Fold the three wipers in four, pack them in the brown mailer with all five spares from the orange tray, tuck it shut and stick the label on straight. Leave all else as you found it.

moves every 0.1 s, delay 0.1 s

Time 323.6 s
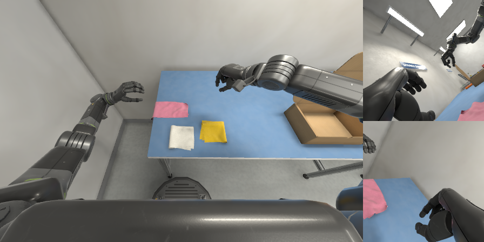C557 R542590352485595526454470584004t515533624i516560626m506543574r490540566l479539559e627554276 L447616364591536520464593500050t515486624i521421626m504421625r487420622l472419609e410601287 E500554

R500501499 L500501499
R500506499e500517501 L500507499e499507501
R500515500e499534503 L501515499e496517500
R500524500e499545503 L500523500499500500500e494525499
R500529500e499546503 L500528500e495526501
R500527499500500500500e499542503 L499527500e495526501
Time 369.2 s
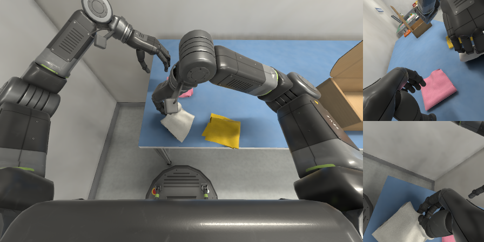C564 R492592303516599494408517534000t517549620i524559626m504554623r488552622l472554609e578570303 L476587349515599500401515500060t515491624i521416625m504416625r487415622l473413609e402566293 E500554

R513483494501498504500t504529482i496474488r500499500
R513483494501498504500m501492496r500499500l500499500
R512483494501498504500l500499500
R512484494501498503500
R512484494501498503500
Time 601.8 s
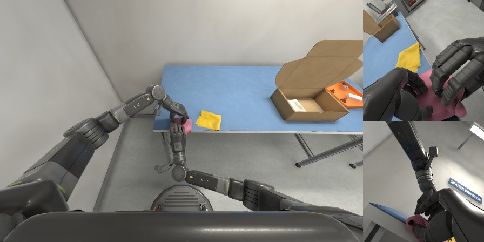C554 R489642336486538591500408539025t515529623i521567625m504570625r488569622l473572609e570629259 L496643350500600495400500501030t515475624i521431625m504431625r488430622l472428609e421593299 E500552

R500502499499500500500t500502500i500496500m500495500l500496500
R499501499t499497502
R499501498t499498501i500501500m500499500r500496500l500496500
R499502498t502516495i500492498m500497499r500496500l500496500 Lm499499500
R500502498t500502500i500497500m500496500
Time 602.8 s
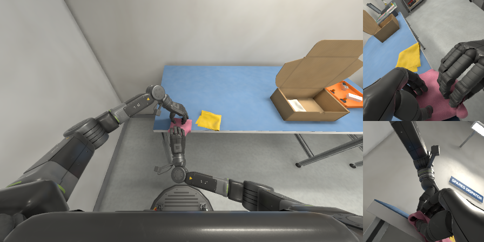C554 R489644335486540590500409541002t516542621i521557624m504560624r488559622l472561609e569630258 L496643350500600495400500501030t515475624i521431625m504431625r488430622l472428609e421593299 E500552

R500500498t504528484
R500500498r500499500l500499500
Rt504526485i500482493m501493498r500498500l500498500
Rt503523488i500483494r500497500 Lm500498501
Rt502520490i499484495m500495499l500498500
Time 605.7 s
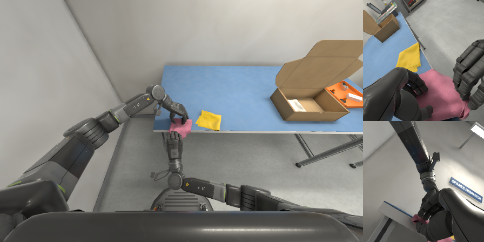C554 R485646329486540590500409540009t515535624i521559625m504559625r488560622l473562609e567631255 L496643350500600495400500501030t515475624i521431625m504430625r488430622l472428609e421593299 E500552

hold
hold
hold
hold
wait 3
R502499497503500501500t500497500i500503500m500503500r500503500l500503500
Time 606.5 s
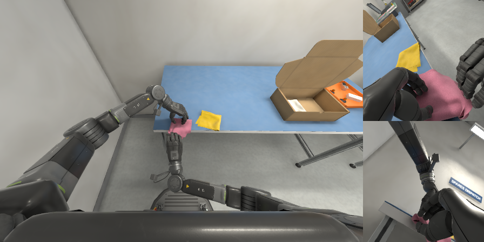C554 R485646327486540590500409540009t515535624i521559625m504559625r488560622l473562609e567631254 L496643350500600495400500501030t515475624i521431625m504431625r488430622l472428609e421593299 E500552

R504500494507500501500
R506500492510500500500t500492500i500508500m500508500r500508500l500508500
R506501492512500500500t500487500i500512500m500512500r500510500l500512500
R509503493515500500500t500484500i500516500m500516500r500514500l500515500
R511507494517500500500t500482500i500517500m500517500r500515500l500517500
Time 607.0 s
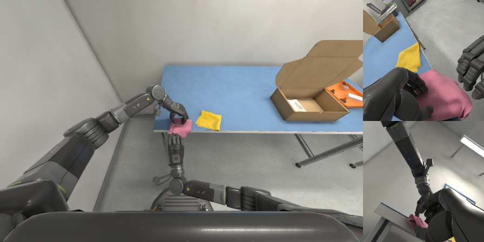C554 R487646325485529595500404529026t515527624i521567625m504568625r488568622l473570610e567631254 L496643350500600495400500501030t515475624i521431625m504431625r488430622l472428609e421593299 E500552

R514510495517500500500t500483500i500516500m500516500r500517500l500515499
R515512496515500500500t500501500i500498500m500498500r500500499l500499500
R514511498510500500500t501501500i500498500m500499500r500500499l500499500
R512510501506500500500t501497500i500503500m500503500r500504500l500504499
R510508504t500488500i500513500m500513500r500513500l500511498
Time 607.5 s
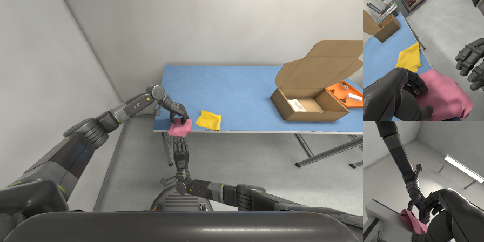C554 R494650323485503599500400503054t515512624i521581625m504582626r488582621l473585610e564631256 L496643350500600495400500501030t515475624i521431625m504431625r488430622l472428609e421593299 E500552

R508507505t500488500i500512500m500511500r500511500l500508498 Lm499499501
R505504503t500493500l500505498
hold
Rr500501500
L500500500
Lm500499500
R499499501t500504500i500496500m500496500r500496500l500498501
R497498502t500510501i500495501m500497500 Lm501499500
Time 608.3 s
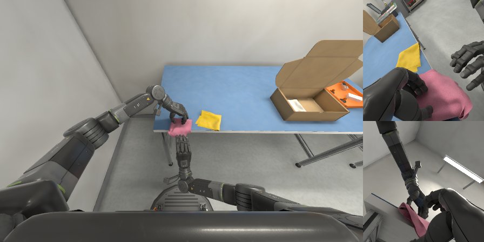C554 R496653325485502599500400502080t515499625i521594626m504594626r487595622l473594607e563631257 L496643350500600495400500501030t515475624i521431625m503431625r488430622l472428609e421593299 E500552

R494496503t500501500i500499500m500499500r500498500
R492495503t500505500i500497500m500498500r500499500
R491494504t501518499i500490500m500494499 Lm500499501
R491494505t500498500i500502500m500499500
R491494506t500493499i500503499
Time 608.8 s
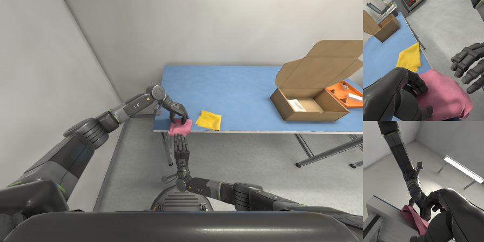C554 R493652326485502599500400502063t515510625i521587626m504589625r488591621l473593608e561631257 L496643350500600495400500501030t515475624i521431625m504431625r488430622l472428609e421593299 E500552

R492494507i500505499
R492493507
R492492508t500499500
R492492509t500506500i500494500m500495500r500495500l500495501
R494492510500500499500
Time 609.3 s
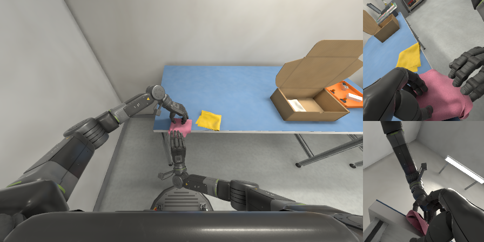C554 R489649329485502599500400502072t515503624i521590625m504590626r488591621l473593608e558630260 L496643350500600495400500501030t515475624i521431625m504431625r488430622l472428609e421593299 E500552

R495492510t500501500i500499500m500499500r500495500l500496501
R495491511t500509500i500496500m500498499
R496491510t500503500i500497500m500497500r500498500l500498500
R498489508t500505500i500495500m500495500r500495500l500496500
R500488504t500507500i500491500m500491500r500490500l500491500 Lm499499500
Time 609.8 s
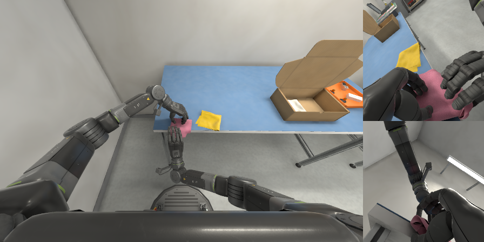C554 R486645334485502599499400502058t515511624i521584625m504585625r488585622l473587609e557629263 L496643350500600495400500501030t515475624i521431625m504431625r488430622l472428609e421593299 E500552

R501487502t500511500i500488500m500488500r500488500l500489500
R501489502t500505500i500495500m500495500r500495500l500495500
R501491505t501513498i500494499m500497499r500496500l500495500
R501494507t502528492i500487497m500493498r500496500l500495500
R502495510t504543484i499479494m500489497
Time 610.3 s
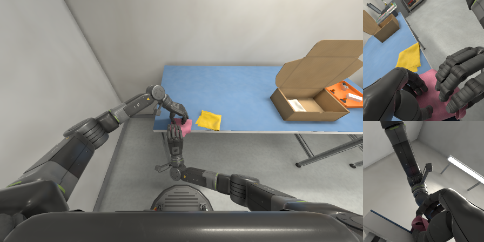C554 R486640336485503599499400503040t515518624i521573625m504574625r488574622l473575610e559628264 L496643350500600495400500501030t515475624i521431625m503430625r488430622l472428609e421593299 E500552

R502495511t504541483i499482494m500490497r500496500l500497500
Rt498480506i500509503m500502502r500499500l500501500 Lm501500500
Rt498471509i501511503m500505503r500501500
Rt498467509i501511504m500505503 Lm501499501
Rt499489502i500504501
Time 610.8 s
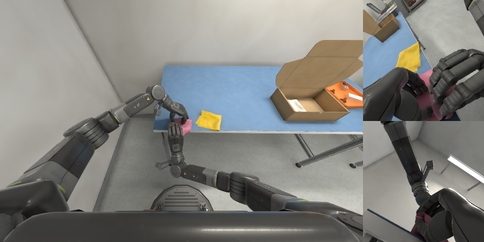C554 R486639339485502599500400502021t515531623i521567625m504568625r488569622l473572610e559628265 L496643350500600495400500501030t515475624i521431625m504431625r488430622l472428609e421592299 E500552

R500500499t500498500i500499500 Lm500500501
Ri500497499m500499499
Rt500499500
hold
Rt501498500
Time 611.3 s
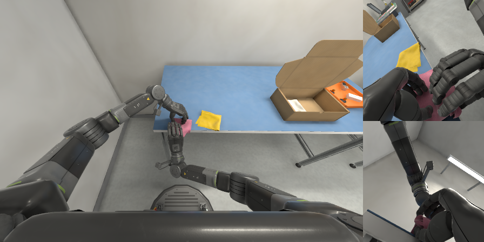C554 R486639339485502599500400502029t515525624i521569625m504569625r488570622l473572610e559628265 L496643350500600495400500501030t515475624i521431625m504431626r488430622l472428609e421593299 E500552

R503499499
R505497498500500501500
R508497498
R510497498 Lm499499500
R512498498t499501500
R512499498
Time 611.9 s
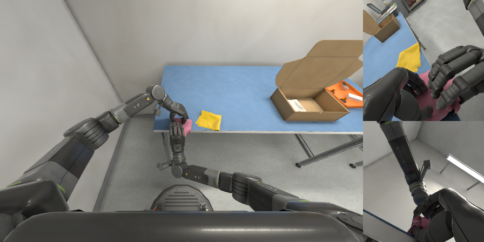C554 R489639339485502599500400503031t516523624i521569625m504569625r488570622l473572610e562628265 L496643350500600495400500501030t515475624i521431625m504431626r488430622l472428609e421592299 E500552

R512499498
R512499498
R512499498 Lm500499500
R511499498
R509499498
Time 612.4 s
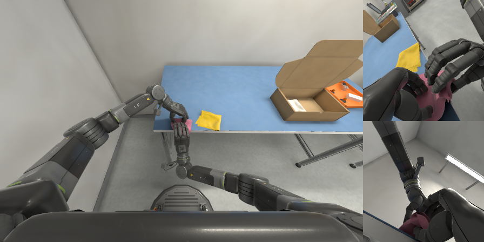C554 R495638338485502599500400502030t515524624i521569625m504569625r488570622l473572610e567628264 L496643350500600495400500501030t515475624i521431625m503431625r488430622l472428609e421593299 E500552

R507499498 Lm501499501
R505499499 Lt501501501
hold
hold
hold
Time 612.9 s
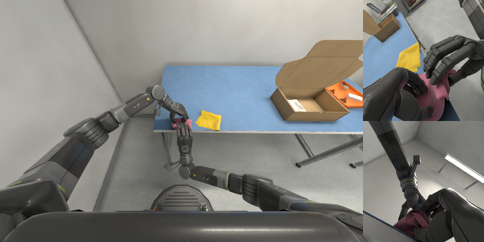C554 R498638338485502599500400502030t515524624i521569625m504569625r488570622l473572610e570627264 L496643350500600495400500501030t515476625i521431625m504430625r488430622l472428609e421592299 E500552

Lt500501500
Rt500498500i500502500m500503500r500502500l500502500
R498499499
R495499499t500497500 Lm499499500
R492499499
R490499499t500499500 Lt500501499
R490499499t500501500
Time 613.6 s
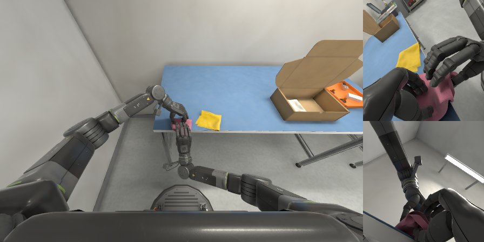C554 R496638338485502599500400502035t515522624i521571625m504572625r488572622l473574610e568628264 L496643350500600495400500501030t515476625i521431625m504431625r488430622l472428609e421593299 E500552

R489499499t500501500
R489499499
R490500499 Lt500497500i500501500m501500500r500505500l500504500
R491499499 Lt501491499i500504500m500502500l500505500
R494499500 Lt501486497i500507499m500503499
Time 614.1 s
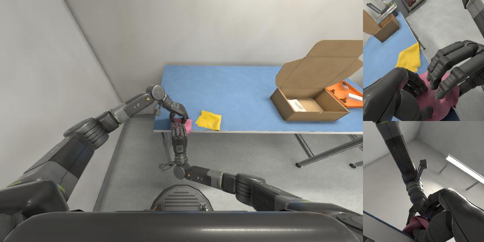C554 R491638338485502599500400502034t515522624i521571625m504572625r488572622l473574610e564628264 L496643350500600495400500501031t515476624i521431625m504430625r488430622l472429609e421593299 E500552

R496499500 Lm500504499r500503500l501503500
Lt500496499m500503500r500503500l501503500
R500499499 Lt499502501i499500500r500503500
Lt499505502i500499501l500502500
Lr500502500l500502500
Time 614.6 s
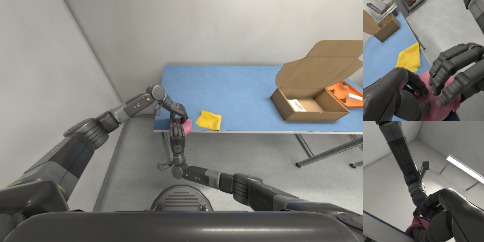C554 R489638338485502599500400502034t515522624i521571625m504572625r488572622l473574610e562628264 L496643350500600495400500501013t516464622i521437624m504434624r488437622l473435609e421593299 E500552

Lt500503501r500502500
Lt500502501m500501500r500502500l500502500
hold
R500499500499500500500t500501500i500499500r500497500l500497500 Lt500502501
R501499501495500499500t500507499i500496499m500499500r500494500l500494500 Lr500501500
R501499502491500499500t500503500i500497500m500497500r500497500l500497500
R501499502490500500500t501508499i500496500m500498500r500496500l500497500 Lm500501501l500501500
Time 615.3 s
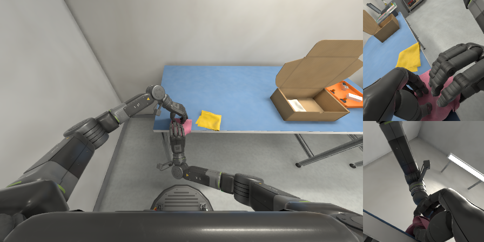C554 R489639338485507599500400507029t515526624i521569625m504571625r488568622l472570610e563628264 L496643350500600495400500501018t515469624i521437625m504435625r488441622l473438609e421593299 E500552

R501499502491500500500t500499500i500500501r500499500l500499500
R500500501492500500500t499500500i500499500r500498500l500498500
R500500501493500500500t501510497i500494498m500496499r500497500l500496500e505499500 Lm500501500r500501500
R500501501494500500500t500499501i500497500m500499501r500498500l500498500
R501501501495500500500t500501501i500497500m500496500r500497500l500497500
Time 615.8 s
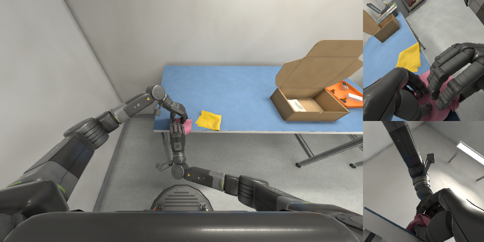C554 R489640339485521597500402521018t516532623i521564624m504568624r488565622l472566610e566629262 L496643350500600495400500501019t515470624i521437625m504436625r488441622l473439609e421593299 E500552

R501501500495500501500t499499502i500498501m500496501 Ll500501500
R500501500495500500500t500503500i500496500m500495500r500496500l500496500
R500501499496500500500t500504500m500495500
R500501499497500500500t500505500i500496500m500495500r500496500l500496500
R500502499t500504499m500499500r500496500l500496500
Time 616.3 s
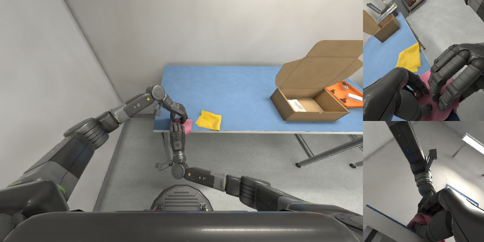C554 R489641339485528595500404529013t515533624i521560625m504561625r488560622l472562610e567629262 L496643350500600495400500501019t515470624i521437625m504436625r488442622l473440609e421593299 E500552

R500501499499500500500t502521492i499489496m500494497r500495500l500495500
R500501498499500500500t504534483i499481492m500490495r500495500l500495500
Rt505535480i499480490m501489495
R500501499
Ri498479490
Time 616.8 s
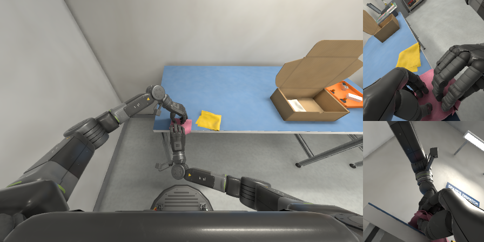C554 R489642339485530594500405531000t516543622i521557625m504557624r488554622l472555610e568629261 L496643350500600495400500501018t515470624i521437625m504436625r488442622l473440609e421593299 E500552

R500500499t505532481i499478490m500490496r500499500
Ri499477490l501499500
Rt504532481m500489496r500499500
Rr500499500l500499500
Rt506533481i500475489r500499500l500499500
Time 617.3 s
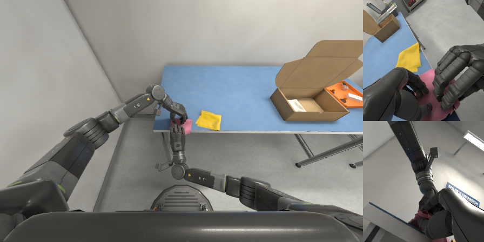C554 R489642339485530594500405531000t515544622i519558626m504556624r488552622l473554610e567629261 L496643350500600495400500501018t515470624i521437625m504436625r488442622l473440609e421593299 E500552

Rm501490496r500498500
Rl500499500
Rt505533480i500473488m501489495l500498500
Rr500499500
hold
Rt505534479
Rr500499500
L500499499
L499494500
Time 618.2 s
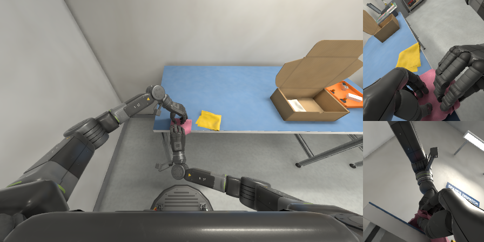C554 R489642339485530594500405531000t516544622i520558626m504555625r488550622l472552610e567629261 L496643350500600495400500501019t515470624i521437625m504436625r488442622l473440609e421593299 E500552

L498487501
L495481503t500499500
L492478504t500504500i500495500m500495500r500490500l500491500
L487477505t500506500i500494500m500494500
L482478505r500491500l500490500
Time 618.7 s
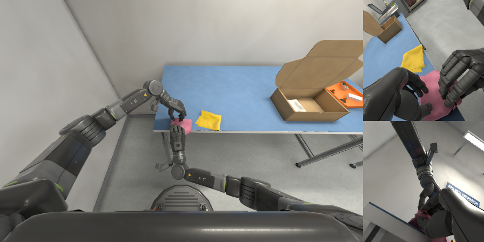C554 R489642339485530594500405531000t516544622i520558626m504555625r488549622l472552610e568629261 L494638351500600495400500500020t515470624i521435625m504436625r488440622l472438609e419590300 E500552

L479480504500499499500r500496500
L478481503
L479483502498496497500
L479484503496493495500
L479487503495490493500
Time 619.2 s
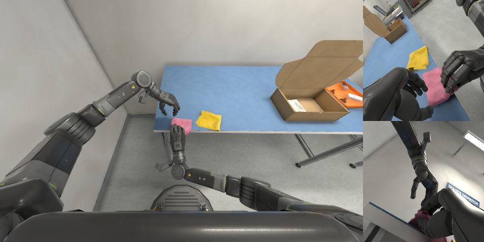C554 R489642339485530594500405531000t516544622i520558626m504555625r488549622l472552610e568629261 L484627354503600493400503497030t515476624i521431625m504431625r488430622l472429609e412586299 E500552

L480488502494489492500
L482490501493487491500
L483492501493486490500
L485495500494487491500
L488496500494489492500
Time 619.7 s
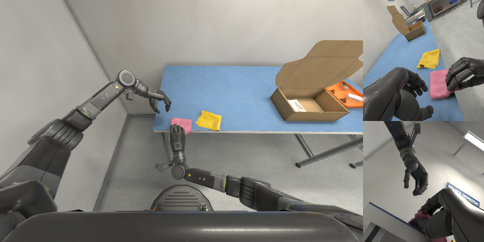C554 R489642339485530594500405531000t516544622i520558626m504555625r488549622l472552610e568629261 L475623355520597485404516475030t515476624i521431625m504431625r488430622l472429609e404587293 E500552

L493497500496493495500
hold
L501499499
L502499499500500500500
hold
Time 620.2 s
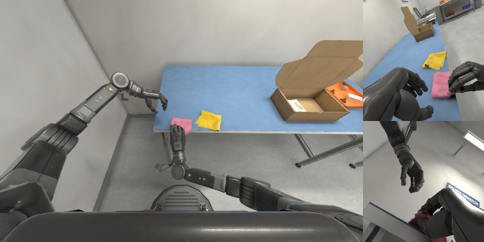C554 R489642339485530594500405531000t516544622i520558626m504555625r488549622l472552610e568629261 L472622355527595483408520467030t515476624i521431625m504431625r488430622l472429609e400588290 E500552

L501499499
hold
L501499498
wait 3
R501497500498500500500 L499498499499498499500t500502500i500498500m500498500r500498500l500498500
R501494500497500500500 L497497499498496497500
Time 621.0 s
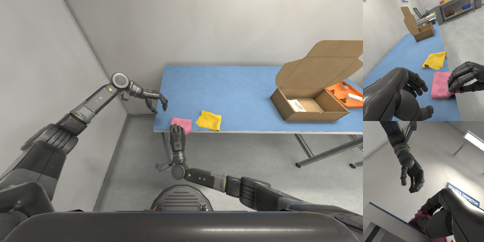C554 R489642339485530594500405531000t516544622i520558626m504555625r488549622l472552610e568629261 L472622354527595483408521466030t515476624i521431625m504431625r488430622l472428609e400589290 E500552

R502492500497500501500 L495497499497494495500r500498500l500498500
R502492500497500501500 L495496499497493495500
R502491500496500500500 L494497499496493495500
R502490500496500500500 L494497499496493495500
R502490501495500500500 L494497499496492494500
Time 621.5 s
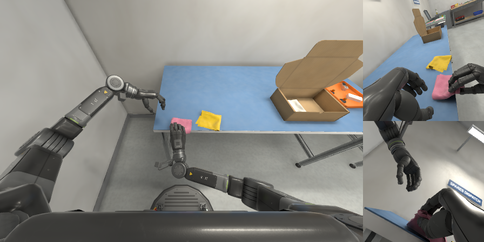C554 R489639339485536592500407537000t516544622i520558626m504555625r488549622l472552610e570629261 L470621354537591481414525456034t515477624i521429625m504429625r488428622l472426609e397590287 E500552

R502490502495500500500 L494496498496491494500
R503488502494500500500 L494496498496491493500
R503487501494500501500 L494496498495490493500
R503487502493500501500 L494497498495490493500
R503487502493500500500 L494497498495490493500
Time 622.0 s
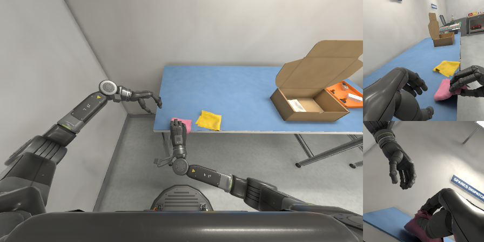C554 R490634340485545588500411546000t516544622i520558626m504555625r488549622l472552610e572629260 L467619354550585481425531441034t515477624i521429625m504429625r488428622l472426609e393592281 E500552

R503486503493500500500 L494497498495490492500
R504485503493501500500 L495497498494489492500
R504484503492500500500 L495496498494488492500
R504484503491500500500 L496496497494488492500
R504483504490499500500 L496497496494489491500
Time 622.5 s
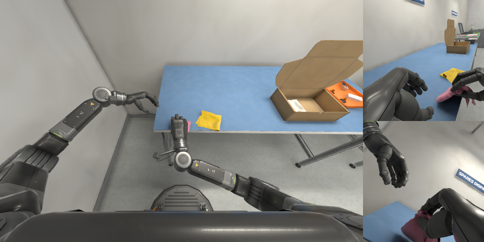C554 R491628342485557581500418557000t516544622i520558626m504555625r488549622l472552610e573628260 L464618353564575484442533425034t515477624i521429625m504429625r488428622l472426609e389594274 E500552

R504482505490499500500 L496497496494489491500
R505482506490499500500e501495514 L495498497494488491500
R505482506489499500500 L496497496494488491500
R506482507489499500500 L496497496494488492500
R506481506489499500500 L497497495494488492500
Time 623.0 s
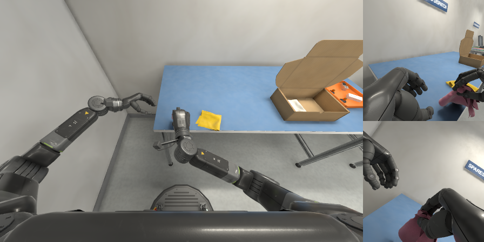C554 R493620344484570570499429571000t516544622i520558626m504555625r488549622l472552610e573626265 L462616352577563491464532412034t515477624i521429625m504429625r488428622l472426609e384595266 E500552

R506481507489499500500 L497497495494488492500
R506482507488498500500 L498497495494488491500e490494486
R505483507489498500500 L499497496495489491500e489490489
R506482506489499500500 L500498496495489491500e489486492
R505483506489499500500 L500498496494489492500e489484494
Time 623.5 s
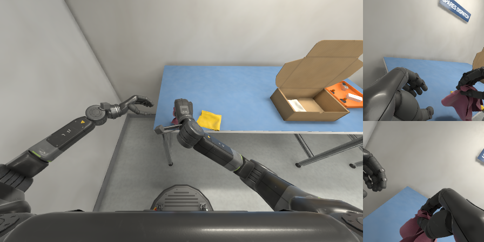C554 R495613347483581556497443582000t516544622i520558626m504555625r488549622l472552610e572622274 L461615350585552501485527405034t515477624i521429625m504429625r488428622l472426609e379592259 E500552

R505483506489499500500 L500497496494489492500e490484495
R505484507490499499500e497485523 L501498495494489492500e492488495
R505483507490499499500e499481525 L501498495495490493500e494491495
R506484507490499499500e501480525 L501498496495490493500e495494495
R505485506490499500500e500481522 L500498496495490493500
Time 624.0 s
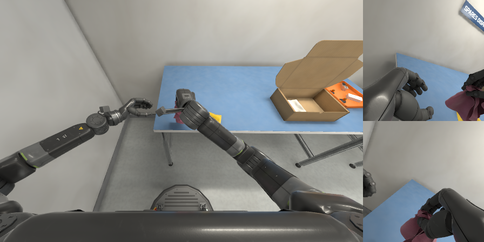C554 R497606350483590540495458591000t516544622i520558626m504555625r488549622l472552610e570616284 L461614349590540513506518402034t515477624i521429625m504429625r488428622l472426609e375586257 E500552

R505486506491499499500e501481521 L501498496495490493500
R504486505491499499500e500480519 L501497496496491494500
R505487505492499499500e501481518 L501498496496492494500e500505493
R504487505492499500500e501481516 L501498496496492494500e501508492
R504488505493499500500e502482515 L502498496496493494500e502509493
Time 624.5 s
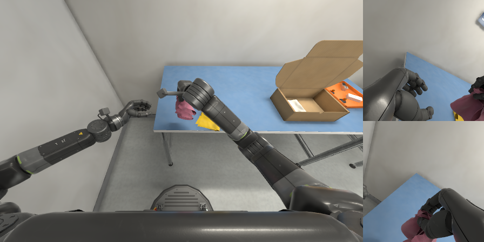C554 R499600352483595525493473596000t516544622i520558626m504555625r488549622l472552610e570606294 L461613348591532525524509403034t515477624i521429625m504429625r488428622l472426609e374585254 E500552

R504488504493499500500e501482514 L501497497497493495500e501506494
R504490503493499499500e502483512 L501499497497494496500
R503491503494499499500e502485510 L501499497497495496500
R502493502e502490506 L502498498498497497500e502505496
hold
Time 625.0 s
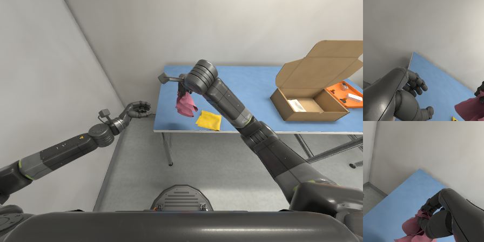C554 R500594354484598513491485598000t516544622i520558626m504555625r488549622l472552610e571598300 L461612347591525534535500406034t515477624i521429625m504429625r488428622l472426609e374588252 E500552

hold
hold
hold
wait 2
L501498500
hold
